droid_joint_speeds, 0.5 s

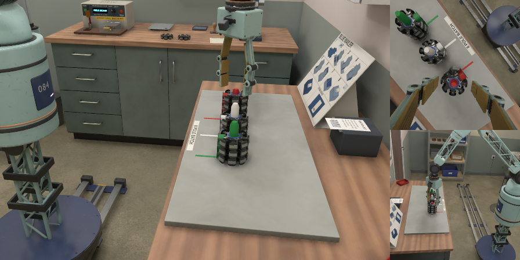R joints -1 46 103 0 31 136, 811 8 995, 1 0 -100, -70 71 -1, 99. Torso joints 262. Base. Camera 807 -1071 1384, -10 88 -46, 99 12 1

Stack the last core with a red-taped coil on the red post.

[0.00, -0.20, 0.14, 0.00, 0.05, 0.00, 0.44, 0.000, 0.000, 0.000, 0.000]
